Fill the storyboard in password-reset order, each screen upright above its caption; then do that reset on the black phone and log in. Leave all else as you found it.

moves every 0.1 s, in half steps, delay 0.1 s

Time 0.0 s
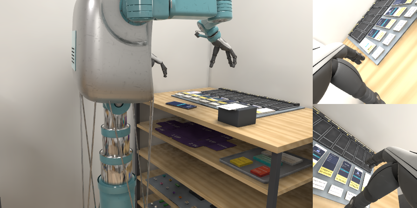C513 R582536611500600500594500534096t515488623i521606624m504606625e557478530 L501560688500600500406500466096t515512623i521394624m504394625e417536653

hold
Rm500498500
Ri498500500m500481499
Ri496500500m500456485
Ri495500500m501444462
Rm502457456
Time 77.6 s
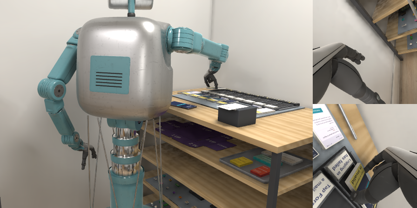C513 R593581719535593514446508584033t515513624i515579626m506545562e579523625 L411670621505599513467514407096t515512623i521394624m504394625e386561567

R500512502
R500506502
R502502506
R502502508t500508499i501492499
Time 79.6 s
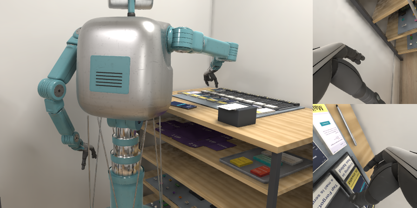C513 R589577708532592521444501583040t515509624i515585626m506544574e594519607 L411670621505599513467514407096t515512623i521394624m504394625e386561567

R454500400502500498500
R456504402
R456506402500502498500
R458506406500502498500
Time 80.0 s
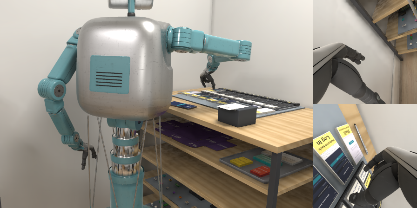C513 R580577688534591522445500584040t515509624i515585626m506544574e601519589 L411670621505599513467514407096t515512623i521394624m504394625e386561567

R461508414
R469512429502500500500
R478520449
R485520469500500500500
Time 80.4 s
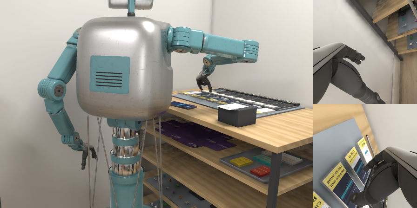C513 R573579671535591523446499584040t515509624i515585626m506544574e603519577 L410670621505599513467514407096t515512623i521394624m504394625e386561567

hold
hold
hold
R500516500
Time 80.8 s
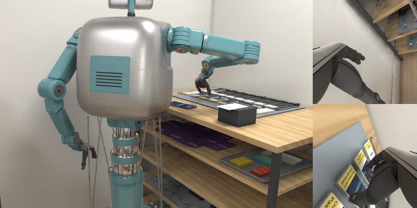C513 R572581668535591523446500584040t515509624i515585626m506544574e603519577 L411670621505599513467514407096t515512623i521394624m504394625e386561567

R498530500e498506510
R498532500
R500524500t500502500i500498500
R500516498t500504500i500495500
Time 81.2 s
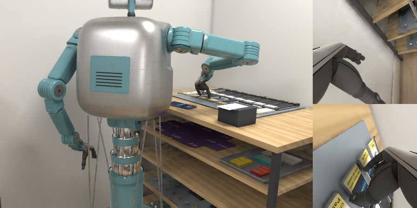C513 R571586668535591523446500584040t515509624i515585626m506544574e602521578 L411670621505599513467514407096t515512623i521394624m504394625e386561567

R500508500t500504500
Rt500504500i500495500
Rt500504500i500496500
Rt500499500i500499500
Rt501503500i501496500
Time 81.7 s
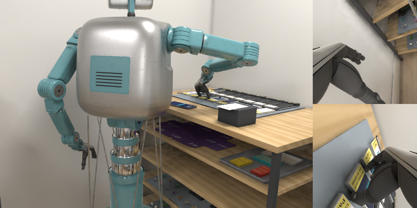C513 R571588668535591523446500584035t515512624i515579626m506544573e602521578 L411670621505599513467514407096t515512623i521394624m504394625e386561567

Rt501507499i501492499m500500497
Rt501511499i501489499
Ri501490499m500500497
R500494500t501512499i501488499m500500497
R502478502m500500497
R510462512m500500497
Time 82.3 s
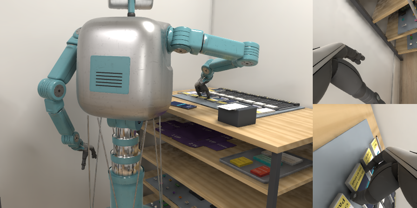C513 R572586668535591523446500584033t515512624i515578626m506544569e602521578 L411670621505599513467514407096t515512623i521394624m504394625e386561567

R521454527498500500500m500500497
R536458545496500500500
R551468564494500502500m500500497
R563478575494500502500
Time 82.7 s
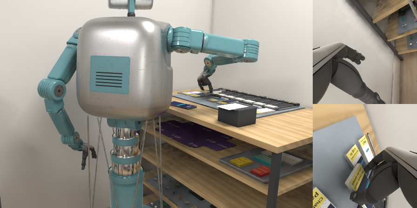C513 R579578677535591520446502584033t515512624i515578626m506544566e602517583 L411670621505599513467514407096t515512623i521394624m504394625e386561567

R567486579494500500500
R567492581494500500500m500501498
R565496581494500500500
R563500577494500500500e469502577
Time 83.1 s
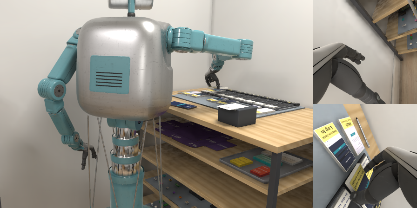C513 R592576694534593516446505584034t515512624i515578626m507544563e598517597 L411670621505599513467514407096t515512623i521394624m504394625e386561567

R557510568496502500500e465504577
R544520552498502500500
R527532529
R514530511
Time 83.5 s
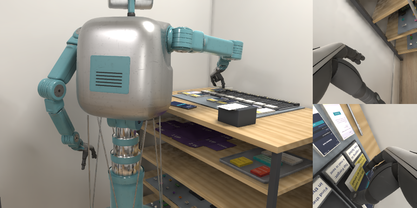C513 R601579705533593513446507584034t515512624i515578626m506545563e592519610 L411670621505599513467514407096t515512623i521394624m504394625e386561567

R506516502
R502504500
hold
hold
hold
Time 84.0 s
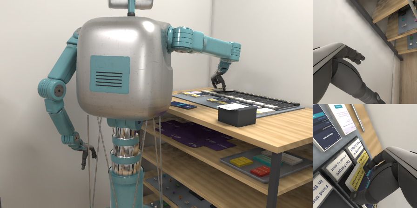C513 R602581705534593514446507584034t515512624i515578626m506545563e591521611 L411670621505599513467514407096t515512623i521394624m504394625e386561567

R500508500502498500500
R500516500
R502514500502498500500
R500506502
R500502506
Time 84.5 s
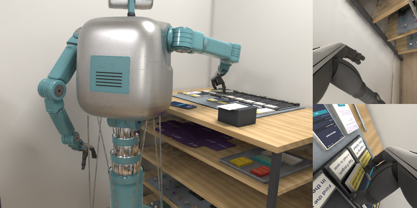C513 R602584705534593515445506583034t515512624i515578626m506545563e591522610 L411670621505599513467514407096t515512623i521394624m504394625e386561567

R502500510t500509500i500492499
R502502506506498504500t500503500i500497500
R502502500512498508500t499500500i500501500
R504502498510500506500t499500500i500503500
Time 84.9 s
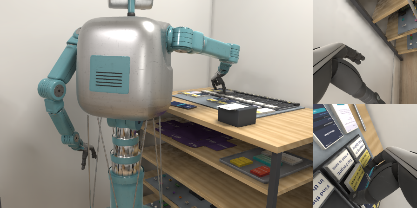C513 R602584706532593518445503583036t517510625i515578626m506545563e591524610 L410670621505599513467514407096t515512623i521394624m504394625e386561567

R504500498t499499500i500503500
R502500500502500500500i500503500
Rt499497500i500504500
hold
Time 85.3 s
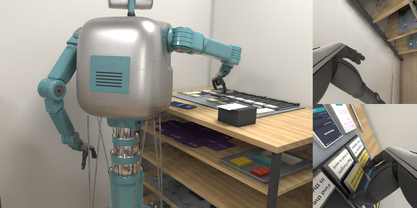C513 R603584706530593521445499583039t516509625i515581626m506545563e591524609 L410670621505599513467514407096t515512623i521394624m504394625e386561567

Rt499499500
Rt500501500
R500490494i500503500
R501474486
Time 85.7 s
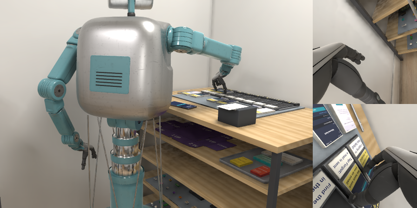C513 R603584706530593521445499583040t515508625i515582626m506545563e592524608 L411670621505599513467514407096t515512623i521394624m504394625e386561567

R505466464i500502500m500499503
R511470434500502500500m500500506
R516480409m500498507
R518488397500502498500m500500506e538474395
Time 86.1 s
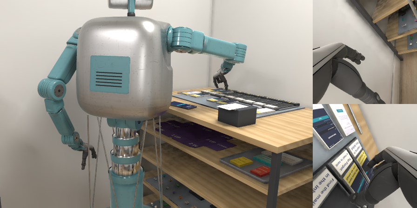C513 R604578696531593521445499584041t515508625i515585626m507544567e599520595 L411670621505599513467514407096t515512623i521394624m504394625e386561567

R518494393m500500505
R516496391500502500500
R516500389500502500500m500500503
R518500391
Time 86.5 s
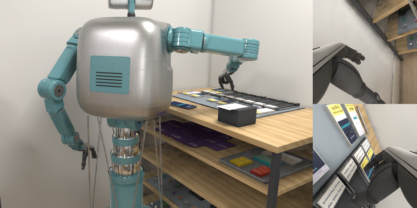C513 R608577673532592521446499584041t515508625i515585626m506544573e603515572 L411670621505599513467514407096t515512623i521394624m504394625e386561567

R518500391500502498500
R518500391
R518502391
R518502391500502500500
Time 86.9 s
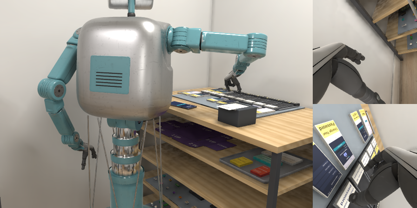C513 R612577650534592521447499585041t515508625i515585626m506543574e601509551 L410670621505599513467514407096t515512623i521394624m504394625e386561567

R518502391
R518502391500502498500
R518504393e461476424
R516504393e455486424
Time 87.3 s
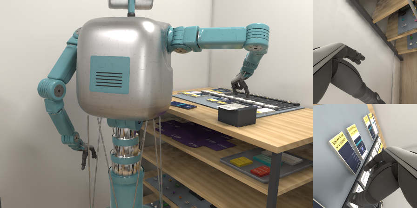C513 R616577627535591521449500586041t515508625i515585626m506543574e594501534 L411670621505599513467514407096t515512623i521394624m504394625e386561567

R516504391500502500500e449494424
R518506391
R518506395500502498500
R516508403
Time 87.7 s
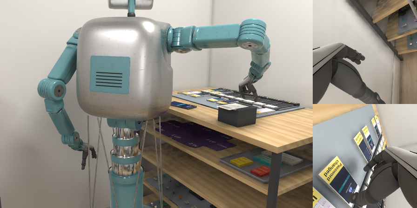C513 R620578605535591521450499587041t515508625i515585626m506543574e583501519 L410670621505599513467514407096t515512623i521394624m504394625e386561567

R513512420
R510518442
R507516466
R503508486
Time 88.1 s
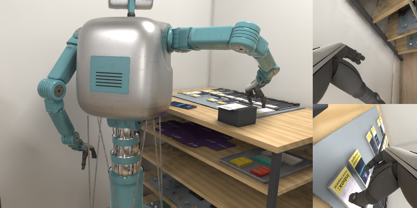C513 R622581590536591521450499587041t515508625i515585626m506543574e577504513 L411670621505599513467514407096t515512623i521394624m504394625e386561567

hold
hold
R500516500
R498530498
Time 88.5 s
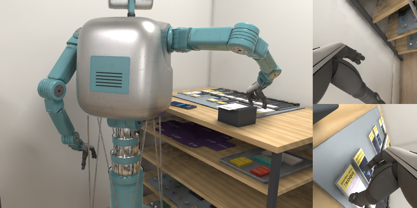C513 R622581589536591521450500587041t515508625i515585626m506543574e577505513 L411670621505599513467514407096t515512623i521394624m504394625e386561567

R500530498
R500524500t500502500i500498500
R500516502t500504500i500496500
R500508500i500496500
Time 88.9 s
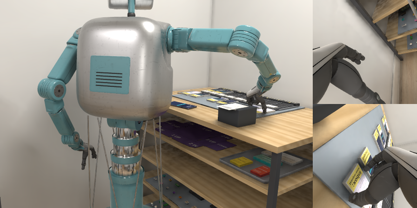C513 R622587589536591521450500587039t515509625i515584626m506543574e578507514 L411670621505599513467514407096t515512623i521394624m504394625e386561567

R500502500t500504500i500495500
Ri500495500
Rt500504500
Rt500499500i500500499
Rt501503500i501497500m500500499
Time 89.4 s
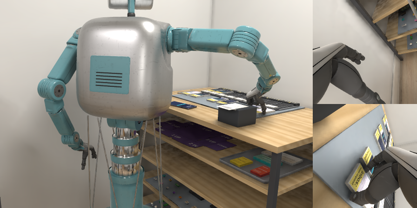C513 R622588589536591521450500587035t515511625i515580626m506543574e578507514 L410670621505599513467514407096t515512623i521394624m504394625e386561567

Rt501507499i501493499m500500497
Rt501511499i501489499
R500492502t501510499m500500497
R500476504t501511499i501488499m500500497
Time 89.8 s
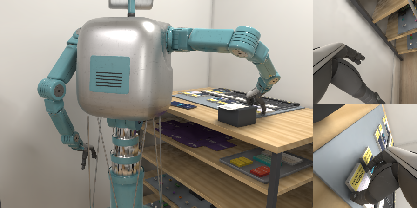C513 R622587589536591521450500587033t515513624i515579625m507544571e578507514 L411670621505599513467514407096t515512623i521394624m504394625e386561567

R497462522m500500497
R494460548m500500497
R493466578m500500497
R492476598498498500500
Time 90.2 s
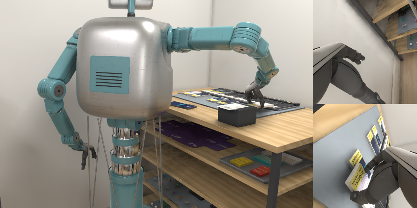C513 R621580598536591521450500587033t515513624i515579625m507544568e581503517 L410670621505599513467514407096t515512623i521394624m504394625e386561567

R490482608496498500500m500500497
R488488612
R488492612498498500500m500500497
R488492612496498500500
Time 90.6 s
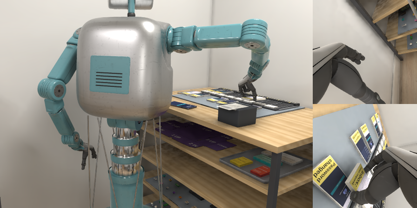C513 R619577621536591519449502586033t515513624i515579625m507544565e593501532 L411670621505599513467514407096t515512623i521394624m504394625e386561567

R488494612
R488494612498498502500m500501499
R490496612496498502500
R490496612
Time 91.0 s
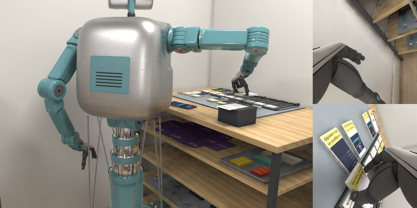C513 R616576644535592517447504585034t515513624i515579625m507544563e601508550 L411670621505599513467514407096t515512623i521394624m504394625e386561567

R488498612498500500500
R488498612498498500500
R490500610496498500500
R490500612496498500500e494522610
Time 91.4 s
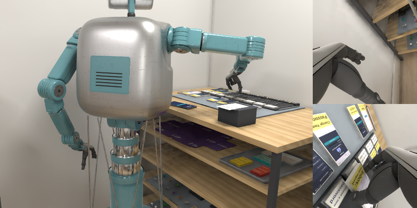C513 R614576667534593515447506584034t515513624i515579625m507545563e603516572 L411670621505599513467514407096t515512623i521394624m504394625e386561567

R490504606e488516612
R488510598498498500500
R491520578
R494528550
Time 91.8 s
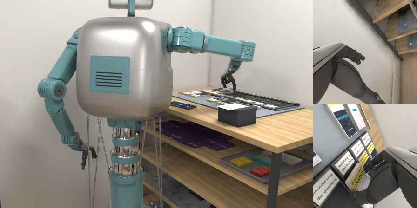C513 R611578687533593513446508584034t515513624i515579625m507545563e599520593 L411670621505599513467514407096t515512623i521394624m504394625e386561567

R499528524
hold
R500504502
hold
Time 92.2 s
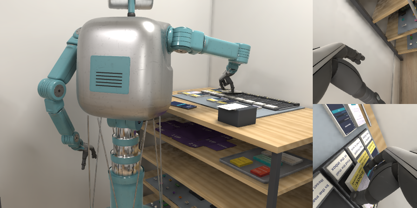C513 R611581691534593513446508584034t515513624i515579625m507545563e598522597 L411670621505599513467514407096t515512623i521394624m504394625e386561567

hold
R500508498502498500500
R502516498504496500500
R502514500
hold
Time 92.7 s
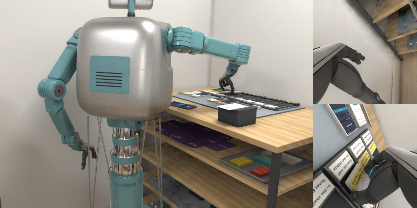C513 R611584690533593515444506583034t515513624i515579625m507545563e598523596 L411670621505599513467514407096t515512623i521394624m504394625e386561567

R500500506
R502500510502500500500t500509499i500492499
R502502506508500504500t500503500i500497500
R502504500512500508500t499500500i500501500
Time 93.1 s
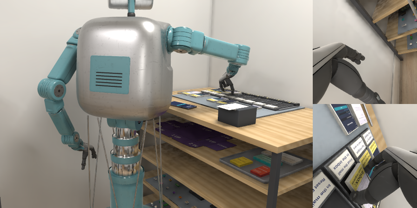C513 R611584692533593516444505583034t516511624i515578625m507545563e597524597 L411670621505599513467514407096t515512623i521394624m504394625e386561567

R504502498510500506500t498500500i500502500
R504500498t499499500i501503500
Rt499498500i500503500
Rt499497500i500504500
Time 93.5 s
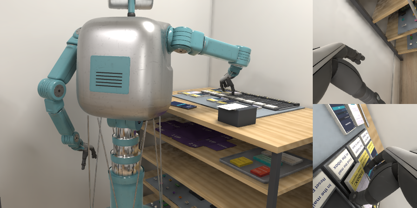C513 R612584691530593521444499583037t516510624i515580625m507545563e598525595 L411670621505599513467514407096t515512623i521394624m504394625e386561567

hold
Rt499500500i500503500m500500501
Rt500501500
R494490500i500503500
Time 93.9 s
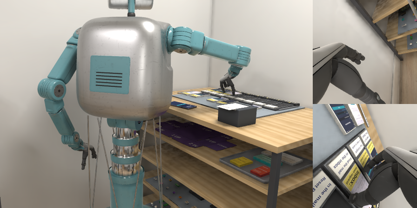C513 R612584691530593521444499583040t515508624i515583625m507545563e598525595 L411670621505599513467514407096t515512623i521394624m504394625e386561567

R488470502i500503500
R466462507m500499502
R435468511500502498500i500499500m500499506
R407482514500504496500i500499500m500500506e502482502
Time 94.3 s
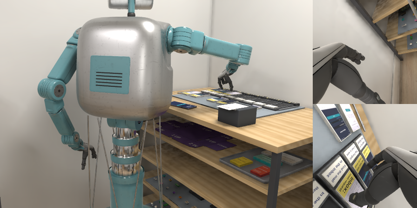C513 R605578692530593521445499583040t515509624i515585625m507544566e599522594 L411670621505599513467514407096t515512623i521394624m504394625e386561567

R393490518502504496500m500500506e500486512
R387496517502504498500m500500505
R385500517500504498500
R387502517500504498500m500500503
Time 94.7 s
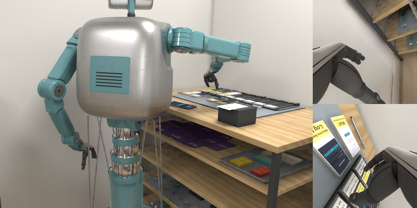C513 R582577696534592521447500585040t515509624i515584625m507543573e598521598 L411670621505599513467514407096t515512623i521394624m504394625e386561567

R385506517502504498500
R391508518502504498500
R399508518502504498500
R417512515
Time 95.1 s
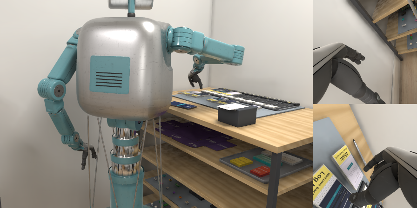C513 R559578700536591521450500586040t515509624i515584625m506544574e592525608 L410670621505599513467514407096t515512623i521394624m504394625e386561567

R440520510500502498500
R466520505
R486512501
hold
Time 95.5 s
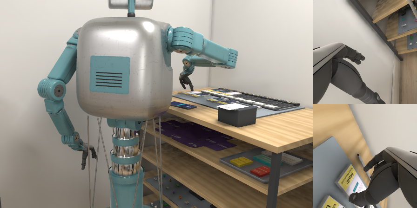C513 R551581701537591521450500587040t515509624i515584625m506544574e588529612 L411670621505599513467514407096t515512623i521394624m504394625e386561567

hold
R502514500e500500500
R502528500e498506498
R500530500e496510498
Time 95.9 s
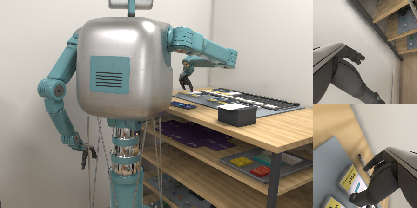C513 R551584701537591521450500587040t515509624i515584625m506544574e587529612 L411670621505599513467514407096t515512623i521394624m504394625e386561567

R500524500t500503500i500497500
R500516500t500505500i500495500
R500510500i500495500
Rt500504500i500495500
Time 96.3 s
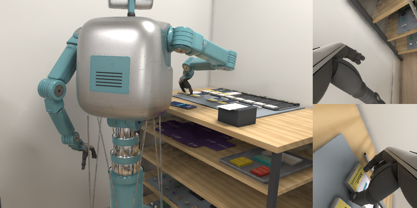C513 R551588701537591521450500587035t515512624i515581625m506544574e587531612 L411670621505599513467514407096t515512623i521394624m504394625e386561567

Rt500501500i500498500
Rt501505500i501494500m500500498
Rt501509499i501491499m500500497
Rt501510499i501490499
Rt501511499i501489499m500500497
Rt501511499i501488499m500500497
R502492500m500500497
R504478498m500500497
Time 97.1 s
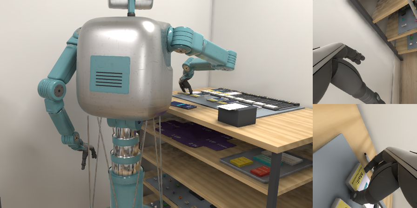C513 R551588701537591521450500587033t515513624i515579625m507544570e587531612 L410670621505599513467514407096t515512623i521394624m504394625e386561567

R516462495
R539456488m500500497
R563460479498498502500
R583470469496498502500m500500497
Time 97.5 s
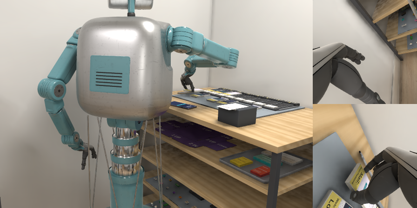C513 R556580699537591521450500587033t515513624i515579625m507544566e592526607 L410670621505599513467514407096t515512623i521394624m504394625e386561567

R595482466496498500500
R600488464496498500500
R602492464494498502500m500501498e528470445
R602492464494498502500
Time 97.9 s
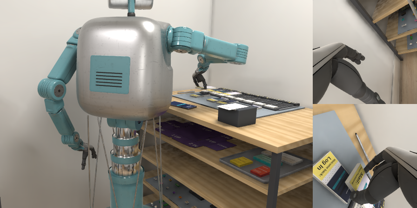C513 R576577692536592519449503586033t515513624i515579625m507544564e599520595 L411670621505599513467514407096t515512623i521394624m504394625e386561567

R602494464494498500500
R600496464496498500500
R600498464496498500500
R602502464494498500500
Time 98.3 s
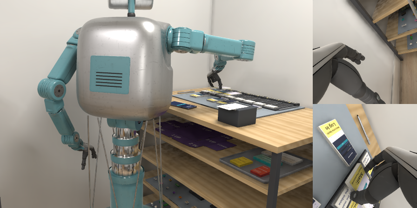C513 R597575684535592516447505585034t515513624i515579625m507545563e602517586 L410670621505599513467514407096t515512623i521394624m504394625e386561567

R595506466494498500500
R587510469
R567520475498498500500
R541530486
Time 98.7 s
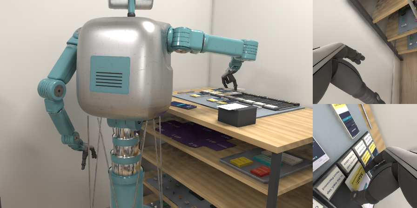C513 R616577677534593514446507584034t515513624i515579625m507545563e602518583 L411670621505599513467514407096t515512623i521394624m504394625e386561567

R518530493
R506516498
hold
hold
